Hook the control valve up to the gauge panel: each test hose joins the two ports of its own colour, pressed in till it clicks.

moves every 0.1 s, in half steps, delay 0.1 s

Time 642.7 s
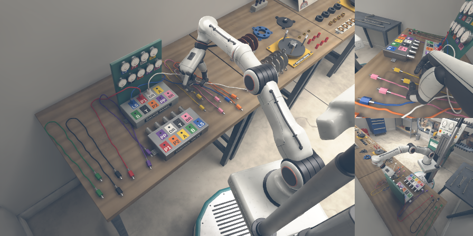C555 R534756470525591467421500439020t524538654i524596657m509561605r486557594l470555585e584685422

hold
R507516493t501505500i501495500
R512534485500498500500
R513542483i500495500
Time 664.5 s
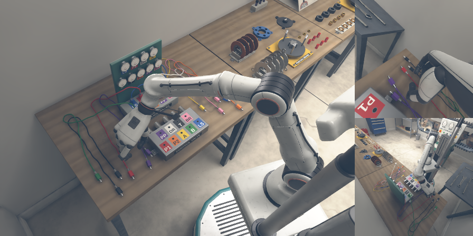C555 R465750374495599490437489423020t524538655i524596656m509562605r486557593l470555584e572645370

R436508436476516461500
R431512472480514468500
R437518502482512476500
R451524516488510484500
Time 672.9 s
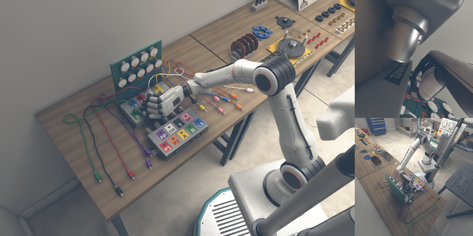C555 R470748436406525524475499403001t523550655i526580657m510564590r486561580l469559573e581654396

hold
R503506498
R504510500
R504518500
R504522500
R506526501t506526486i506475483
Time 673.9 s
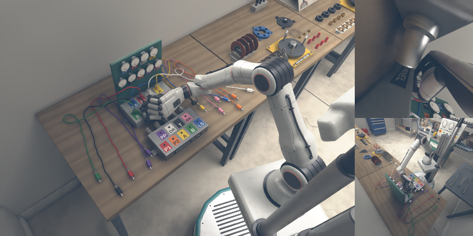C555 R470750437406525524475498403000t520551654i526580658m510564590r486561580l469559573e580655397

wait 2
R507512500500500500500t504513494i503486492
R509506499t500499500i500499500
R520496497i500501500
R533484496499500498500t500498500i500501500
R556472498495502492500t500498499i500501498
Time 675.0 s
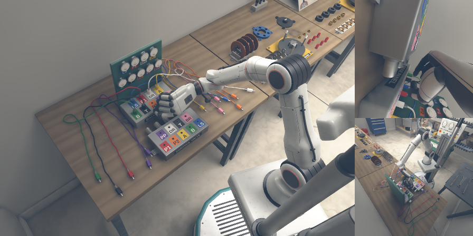C555 R487747437411539525470494405012t522543655i525589657m509562596r486559583l469558575e590646392

R617498526471514450500m500500505r500500503l501500504
R617498526470514448500m500500503l501500502
R616498527469514446500r500500503l500500502
R617498528470514445500r500500503l500500502
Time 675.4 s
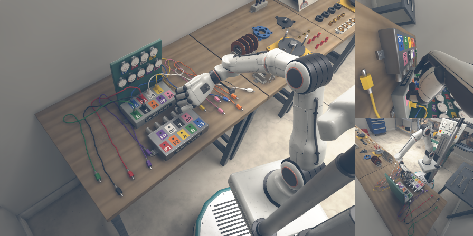C555 R513748442433572521458487410020t524538655i524596657m509562604r486558589l470556582e600640386

R620500529470514445500r500500503l500500502
R619500527469516446500r500499502
R619502527468516445500m500500501r500499502l501499501
R619502527470514445500
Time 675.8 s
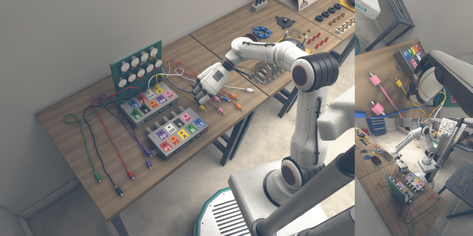C555 R540749448467594507443486419020t524538655i524596657m509562605r486558593l469556584e604641389

R619504527472514447500
R616508527473512449500
R608512525476512454500
R584518518479510463500
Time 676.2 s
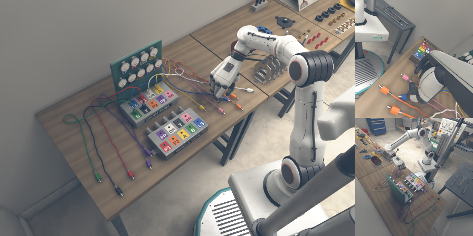C555 R567751453504599487431493428020t524538655i524596657m509561606r486557594l470555585e606646398

R560522509486506474500
R535522504492502484500
R516516499
R503508498
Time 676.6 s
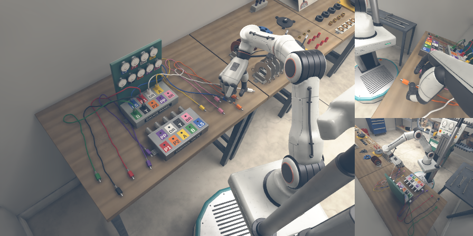C555 R582755455522594475427499432020t524538655i524596657m509561606r486557594l470555585e607653406

hold
hold
hold
R506518494502498499500t501505500i501495500
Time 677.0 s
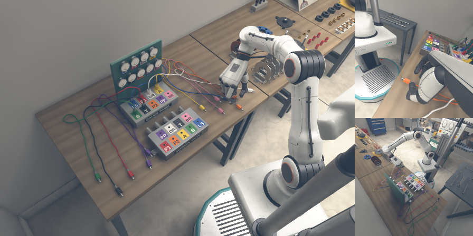C555 R582756455523594475427499432020t524538655i524596657m509561606r486557594l470555585e607653406

R510536489
R510544486500498500500i500495500
R511538488500498500500i500495500
R508528490500498500500t500501500i500495500
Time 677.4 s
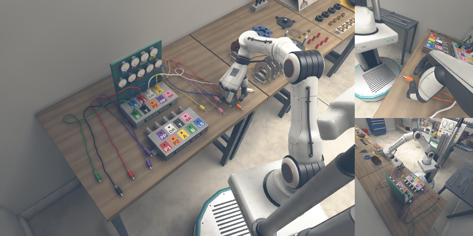C555 R584763453524594475428500431013t525543655i525591657m509561606r486557594l470555585e607654407

R506516494t500502500i501495500
Rt500503500i501495500
Rt500504500i501494500
Rt500504500i500494500
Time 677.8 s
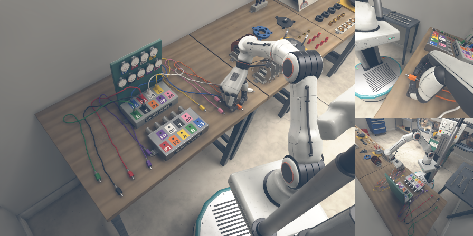C555 R585767452524594475428500430007t525545655i526585657m509561606r486557594l470555585e607655408

Rt500504500i500498500
Rt501508496i502491495m500500498r500500498l500501498
Rt502517491i503482489m500500495r500500496l501500496
Rt503524487i505476484r500500496l501501496
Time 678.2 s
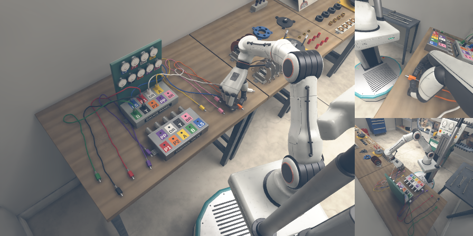C555 R585767452524594475428500430003t525548655i526582657m509561605r486557594l470555584e607655408

Rt502520490i504480488m500500495r500500496l501501496
Rt502522489i504479488m500500495r500500496l501501496
Rt502523488i504478487m500500496r500500496
Rm500500496r500501496l500501497
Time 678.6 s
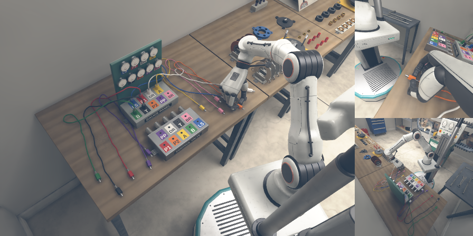C555 R585767452524594475428500430000t525549654i527580656m509562598r486557588l470557579e607655408

Rt502524487i503477486m500500496r500501496l500501497
Rm500500496r499501496l500501497
Rm500501496r499501497l500501497
hold
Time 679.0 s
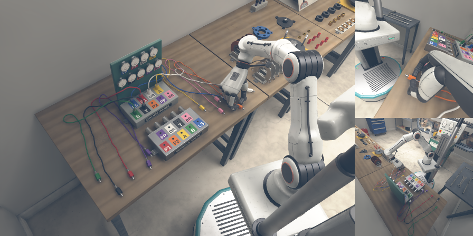C555 R585766452524594475428500430000t525549654i527580656m509562593r486558583l470558575e607655408

Rm500502498r500502498l500501499
R501500497
R501494497
R496482498501500502500t503524487r499502499
R489466497503498505500t503522488i504478486m500500499l500500499
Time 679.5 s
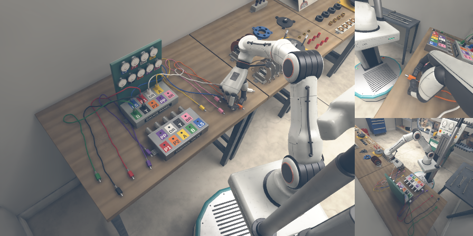C555 R585766452524594475428500430001t525550654i527579656m509564589r486560580l469559573e607655408

R471454495508496514500t502518491i502482490m500501498r499502498l500501498
R447450491515494524500t501514493i502486492m500501497r500501497l500501498
R423454489520492535500i500487493m500501499r500501498
R402462486523488545500t502516492i500485491m500500501r500501500l501500501
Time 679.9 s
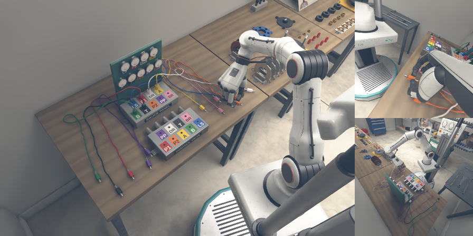C555 R578758452515597482430498428002t525549655i530579657m509565587r485562578l468560571e607649401

R390466486526486550500t503519490i504482489r500500501l501499501
R387468486530486552500t503521488i503480487m500499501l501499501
R389470485528488553500t503524487i502478485
R387470486528488553500t504525486i505477485
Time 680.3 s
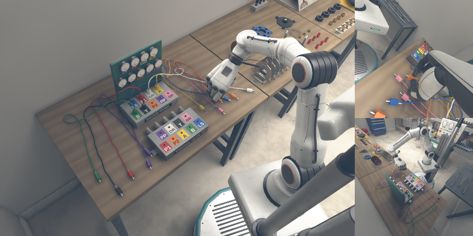C555 R553750450482598502441490420002t525549654i526579657m509565588r486562579l469560571e606642391

R388470487528486553500
R387470486528486553500t503525486
R387470486528486553500
R388472487528486553500
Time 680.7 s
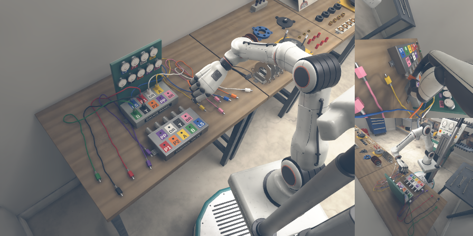C555 R526743448446582517454488412001t525549655i526579657m509564588r486562579l469560571e604639385

R390472486530486555500
R390474486530486555500
R395480488526488550500
R401488493523490545500
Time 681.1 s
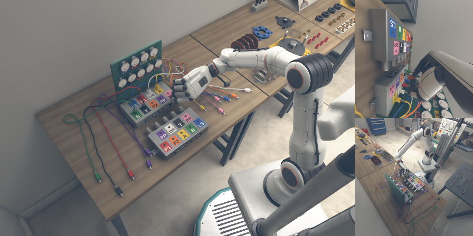C555 R500735445418551525467493406001t525549655i526579657m509564588r486562579l469560571e598641387

R420500496518492533500
R441512499512494523500
R465514501506496513500
R482512502
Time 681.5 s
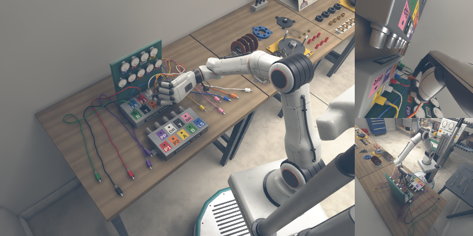C555 R482733444407528525474498404001t525549655i526579657m509564588r486562579l469560571e590647393

R494506499
Rt502521488i504481488
R502500499t502517491i503485491m500501498r499501498l500501499
Rt501512494i502489494
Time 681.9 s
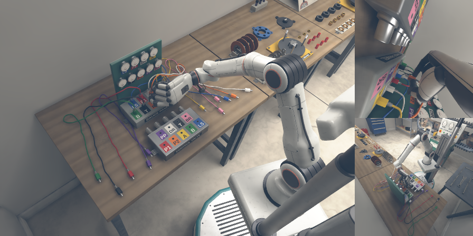C555 R478736444406524524475499403001t525549654i526579657m509564588r486562579l469560571e588650395

Rt501511495i502490495m500500499r500501499
Rm500500501r500500501l501499501
R503506498503500498500
R503522498507500496500
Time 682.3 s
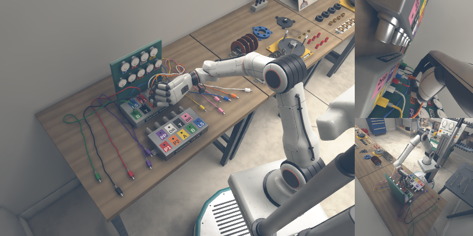C555 R478736444406524524475499403002t525549655i526579657m509565587r486562578l468560571e588650395

R503532498506500494500
R503536498506500494500t501511494m500499501l501500501
R505524497506500494500t501513494i502488494
Rt501512494i502489494
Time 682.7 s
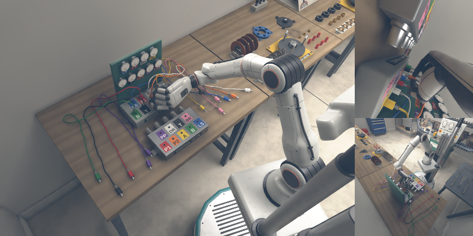C555 R478742444407526525475503403002t525549655i526579657m509565588r485562579l468560571e587651396

R503498498t501513494
Rt501511494i502490494
hold
R503502501498500501500
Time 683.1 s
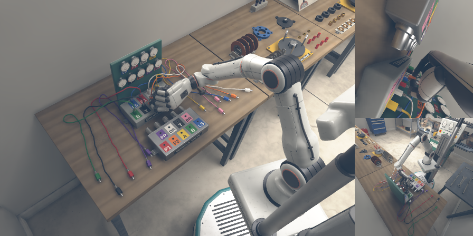C555 R478744444407527525475505403002t525549654i526579657m509564588r485562579l469560572e586651396

R503510501497500499500
R504518500497500499500
R505518497
R506516499t502514493i503487493r500499500
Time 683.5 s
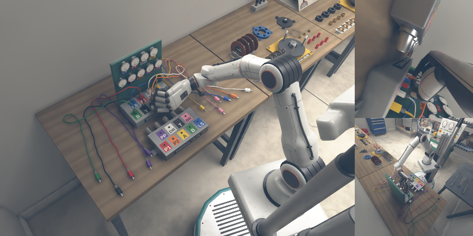C555 R478746444407528525475504403002t525549654i526580656m509564588r485562579l469560572e586652397

Rt503516492i503484491
Rt504519491i504482489
Rt504521489i504480487
Rt505524487i505477485
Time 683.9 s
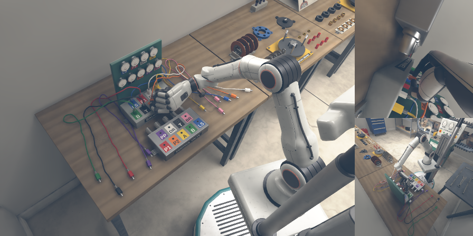C555 R479748444407528525475504403001t523550654i526580657m509564588r486561579l469560572e585653398

R503506498i505476485
R504512500t505524487
R506518501
R507524503
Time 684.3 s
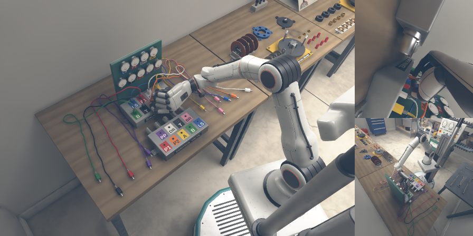C555 R479748444407528525475504403001t523550654i526580657m509564588r486561579l469560572e585653398

R507526503
R505528504
R505528504
hold
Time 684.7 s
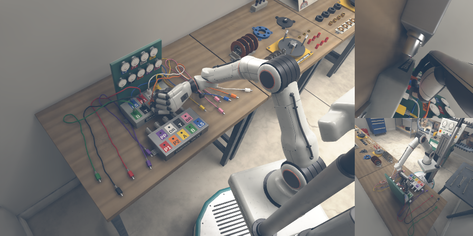C555 R479750444407528525476504403000t520551654i526581657m509564588r486561579l469560572e585654399

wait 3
Rt506522488i505476484
R507510503t503511495i502488493
R510504501t500499500i500499500
R520494497i500501500
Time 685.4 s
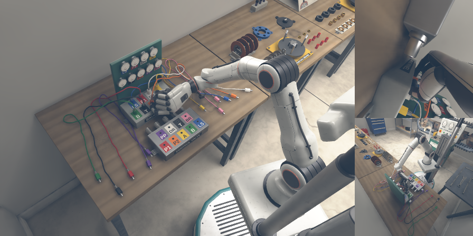C555 R479751444407528525475504403001t521551654i526581658m509564588r486561579l469560572e585655399

R526478493499502498500t500498500i500501500
R531452485494506494500t500498500i500501499
R528434480487512487500t501495500i500506499m500499504r500499502l500499502
R515420479477520479500t502490501i499511499m500499508r501495505l501496504
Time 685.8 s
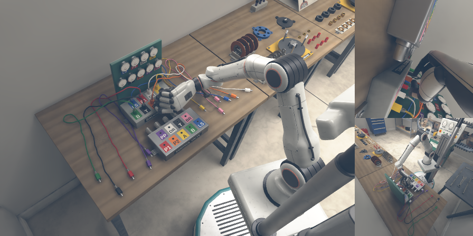C555 R484745443409532527472501404005t521548654i525583658m509564589r486561579l469560572e589650396

R504410476469526472500t502489501i499511499m500499508r500497508l501498506
R496414467465530467500t502494500m500500509r500499505l501499504
R493426455464532466500m500500508r500500503l501499507
R488448436463534467500m500499506r500500503l501499506
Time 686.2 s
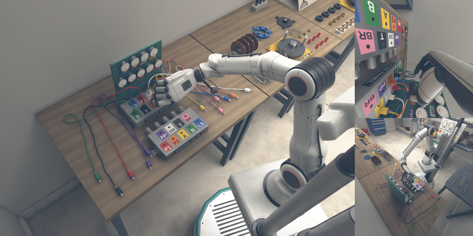C555 R485729437426558534451488413020t524538655i524595657m509562600r486557587l469557578e597637378

R486470421463532467500m500499503
R483486409463532467500m500500502r500500503l500500502
R483494405463532467500r500500503
R484498406465532467500r500500503
